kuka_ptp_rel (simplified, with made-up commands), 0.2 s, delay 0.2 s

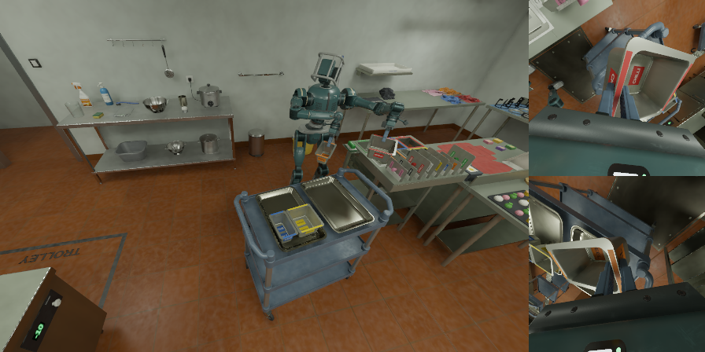R joints 92 20 -87 92 71 -100 15, 523 -82 1082, 30 -22 -93, -76 54 -37, 13. L joints 93 25 -62 51 77 -93 -102, 663 217 1197, 31 -21 -93, 76 -54 38, 13. Torso joints 469. Base. Camera 1781 -710 1882, -76 10 -64, 10 99 3

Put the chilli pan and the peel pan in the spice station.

R: PTP_REL {A1 -0.04, A2 -0.08, A3 -0.03, A4 -0.25, A5 -0.02, A6 0.08, A7 -0.15}
R: GRIP(0.2)
L: PTP_REL {A1 0.03, A2 -0.19, A3 -0.05, A4 -0.45, A5 -0.02, A6 0.08, A7 -0.23}
L: GRIP(0.0)
SET_base({forward -34.7, left 16.6, turn_left 1.23})
